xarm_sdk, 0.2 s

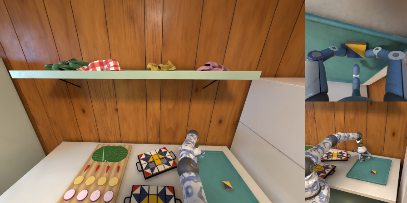R 703 -176 21, 3 -25 -97, 96 -28 10, 46, tips 0 -34 135, 26 16 133, -25 14 133. Base. Camera 33 154 768, 93 3 -35, 4 -100 0
arm.set_servo_cartesian([703.2, -175.6, 20.6, 174.2, 13.3, 72.3])
arm.set_gripper_position(273)
arm.move_thumb(0.0, -33.6, 134.5)
arm.move_index(25.7, 16.1, 133.2)
arm.move_middle(-24.6, 14.4, 132.8)
base.move(0.0, 0.0, 0.0)

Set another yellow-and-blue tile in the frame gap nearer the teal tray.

arm.set_servo_cartesian([702.3, -175.6, 28.3, 174.2, 13.3, 72.3])
arm.set_gripper_position(162)
arm.move_thumb(0.0, -27.6, 134.5)
arm.move_index(17.7, 10.1, 129.2)
arm.move_middle(-17.6, 10.4, 128.8)
base.move(0.0, 0.1, 0.0)
